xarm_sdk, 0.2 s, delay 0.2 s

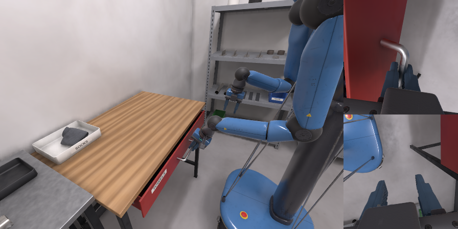R 306 -76 893, 14 0 -99, 99 1 14, 50. L 438 195 751, 49 1 -87, -87 -2 -49, 12. Base. Camera 192 825 1361, 44 -74 -50, -87 -49 -4
right.set_servo_cartesian([306.0, -76.3, 893.1, 172.2, 0.1, 90.6])
right.set_gripper_position(456)
left.set_servo_cartesian([437.6, 195.3, 750.8, -150.4, -0.3, -88.6])
left.set_gripper_position(108)
base.move(0.0, 0.0, 0.0)

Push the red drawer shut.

right.set_servo_cartesian([306.1, -76.6, 892.9, 172.3, 0.0, 90.6])
left.set_servo_cartesian([449.1, 192.8, 752.5, -150.1, -0.4, -89.2])
left.set_gripper_position(80)
base.move(0.0, 0.1, 0.0)
